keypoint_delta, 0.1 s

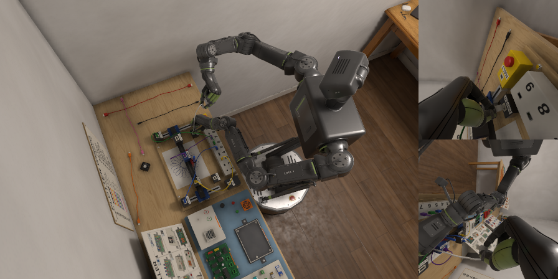R 13 1106 622, -47 64 -61, 79 1 -61, 1, tips 17 35 125, 16 58 125, 7 44 65, -10 42 58, -22 41 52. L -35 1350 609, -55 78 -30, 55 7 -83, 0, tips 15 -38 125, 16 -52 126, 6 -44 68, -10 -41 60, -21 -40 54. Base. Camera 1424, 3 92 38, 100 -3 0

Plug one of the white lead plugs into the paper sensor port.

R499500502504500497496500502t500507498i501493498m500501500r500500499l500501500 L500499500499500500499501501t501488497i502510497m500500498r500499498l500499498 B500500500
